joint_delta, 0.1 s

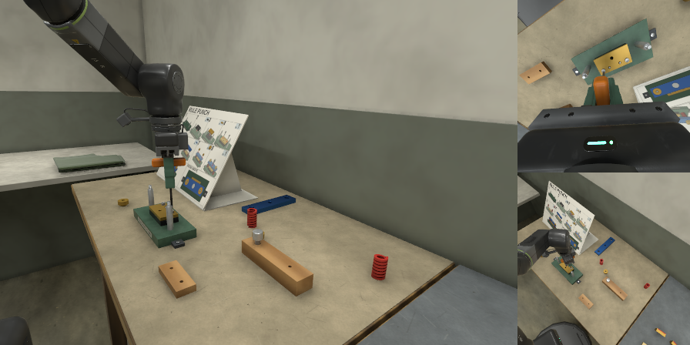R joints -54 36 86 0 58 -119, 404 361 125, 0 0 -100, 13 99 0, 16. Torso joints 485. Base. Camera 330 -331 342, 38 88 -28, 92 -39 2

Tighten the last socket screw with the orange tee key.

R500506504500491495484 B500500500
